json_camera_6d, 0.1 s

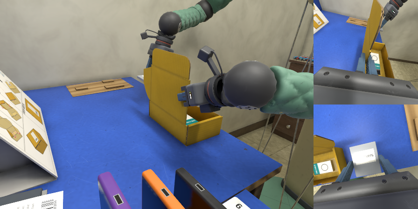R -18 -120 837, -33 92 21, -51 -36 78, 74. L 74 -22 558, -45 6 89, 88 -16 45, 6. Base. Camera 1145, 3 -92 -40
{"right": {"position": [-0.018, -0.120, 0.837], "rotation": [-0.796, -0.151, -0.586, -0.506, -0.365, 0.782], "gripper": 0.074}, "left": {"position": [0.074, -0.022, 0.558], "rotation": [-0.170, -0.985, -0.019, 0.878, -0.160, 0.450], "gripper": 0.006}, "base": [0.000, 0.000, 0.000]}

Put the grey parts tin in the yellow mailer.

{"right": {"position": [0.032, -0.105, 0.810], "rotation": [-0.797, -0.149, -0.586, -0.507, -0.363, 0.782], "gripper": 0.071}, "left": {"position": [0.074, -0.022, 0.559], "rotation": [-0.172, -0.985, -0.020, 0.878, -0.162, 0.450], "gripper": 0.000}, "base": [0.000, 0.000, 0.000]}
